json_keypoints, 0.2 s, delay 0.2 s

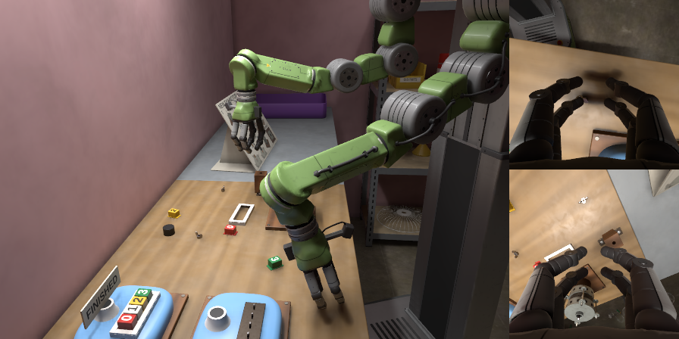R 530 -237 175, 0 0 -100, -80 -60 0, 19, tips 19 -17 146, 18 18 146, -18 18 147, -18 -18 147. L 492 319 35, -33 9 -94, 25 97 0, 33, tips 18 24 147, 18 -25 147, -18 -24 147, -18 24 147. Base. Camera 768 906 563, -20 -91 -37, -97 23 -4
{"right": {"points": [529.8, -236.8, 294.6, 545.4, -224.9, 174.6, 514.2, -248.4, 174.5], "thumb": [18.8, -17.5, 146.4], "index": [18.4, 17.7, 146.5], "middle": [-18.4, 17.8, 146.5], "ring": [-18.4, -17.9, 146.6]}, "left": {"points": [531.7, 307.8, 147.4, 498.8, 344.2, 34.7, 485.6, 292.9, 34.4], "thumb": [18.5, 24.3, 146.6], "index": [18.4, -24.7, 146.6], "middle": [-18.4, -24.1, 147.1], "ring": [-18.4, 24.3, 146.7]}, "base": [0.0, 0.0, 0.000]}

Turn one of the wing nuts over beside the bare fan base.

{"right": {"points": [529.9, -236.7, 294.5, 545.5, -224.9, 174.5, 514.1, -248.5, 174.5], "thumb": [18.7, -17.6, 146.3], "index": [18.4, 18.5, 146.2], "middle": [-18.4, 18.2, 146.6], "ring": [-18.4, -18.2, 146.7]}, "left": {"points": [529.0, 301.2, 145.1, 496.3, 337.5, 32.4, 483.0, 286.4, 32.1], "thumb": [18.5, 24.6, 146.6], "index": [18.4, -24.8, 146.6], "middle": [-18.4, -24.2, 147.0], "ring": [-18.4, 24.7, 146.6]}, "base": [0.0, 0.2, 0.000]}
